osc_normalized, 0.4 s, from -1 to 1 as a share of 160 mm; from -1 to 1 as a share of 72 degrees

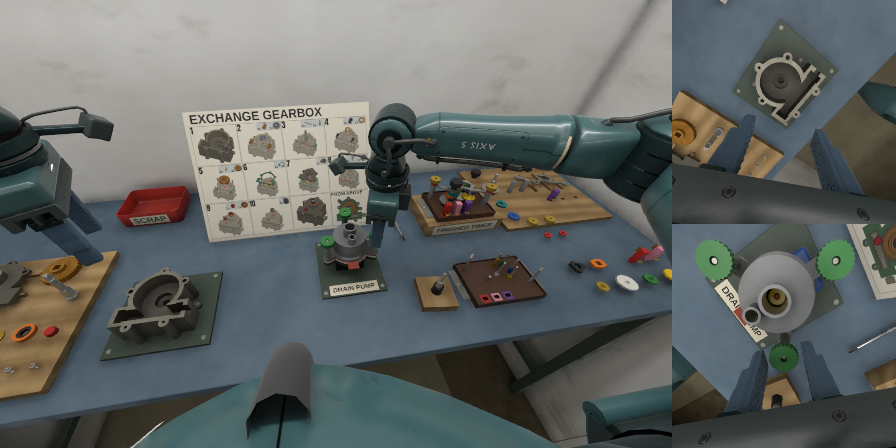R 450 -144 979, -1 1 -100, 95 -32 -1, 35. L 399 288 1087, 1 -1 -100, -91 -42 -1, 58. Base. Head -9 45. Camera 110 -12 1356, 70 -11 -70, -15 -99 0

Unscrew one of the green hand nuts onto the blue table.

[-0.002, 0.002, 0.006, -0.012, 0.004, -0.704, 0.36, 0.000, 0.000, 0.000, 0.000, 0.000, 0.000, -0.05, 0.000, 0.000, 0.000, 0.000, 0.000]
